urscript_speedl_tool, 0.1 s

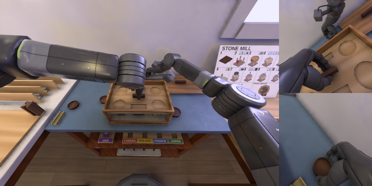R 57 413 508, -22 97 -14, -57 0 82, 33, tips 15 12 124, 16 77 125, 6 44 71, -10 40 62, -21 40 57. L -4 322 302, 0 100 2, 0 2 -100, 19, tips 15 -30 124, 24 -63 125, 7 -63 125, -10 -42 59, -22 -40 54. Base. Head 0 32. Camera 431, 0 72 70, 100 0 0

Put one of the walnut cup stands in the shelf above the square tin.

speedl(in_tool([0.024, 0.001, -0.077, 0.00, 0.00, 0.00]), a=5) # right
rq_move(207) # right
set_thumb([0.000, 0.000, 0.000]) # right
set_index([0.000, 0.000, 0.000]) # right
set_middle([0.000, 0.000, 0.000]) # right
set_ring([0.000, -0.001, -0.015]) # right
set_little([0.000, 0.001, -0.012]) # right
speedl(in_tool([0.002, -0.004, -0.092, 0.00, 0.00, 0.00]), a=5) # left
rq_move(205) # left
set_thumb([0.000, 0.000, 0.000]) # left
set_index([0.000, 0.000, 0.000]) # left
set_middle([0.000, 0.000, 0.000]) # left
set_ring([0.000, 0.000, 0.000]) # left
set_little([0.000, 0.000, 0.000]) # left
set_base([0.000, 0.000, 0.00])
set_head([0.00, 0.00])
